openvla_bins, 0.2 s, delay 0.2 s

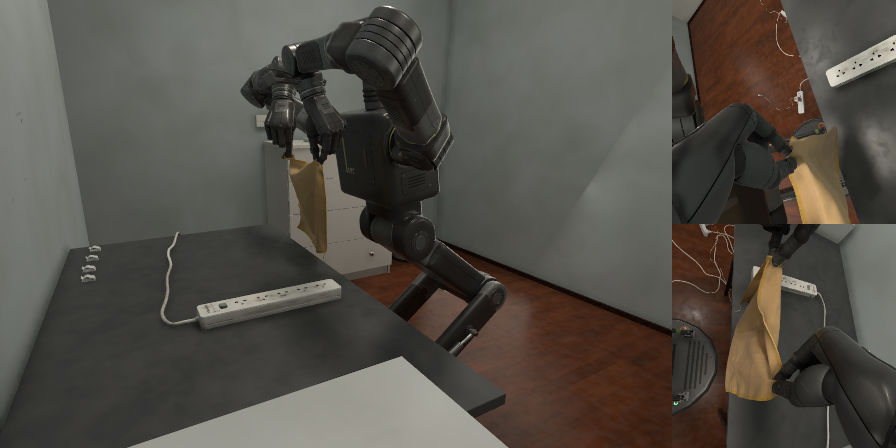R -130 -199 1097, 2 88 48, -7 48 -88, 0, tips 14 41 125, 16 53 126, 6 45 63, -10 43 56, -22 42 51. L -39 -153 930, -11 80 59, -68 -50 54, 0, tips 16 -39 124, 17 -53 125, 7 -45 62, -11 -43 56, -22 -42 51. Camera 1118, 0 -96 -26

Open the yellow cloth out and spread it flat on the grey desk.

128 128 128 128 128 128 0 128 128 128 128 128 128 128 128 128 128 128 128 128 128 128 128 128 128 128 128 128 0 128 128 128 128 128 128 128 128 128 128 128 128 128 128 128
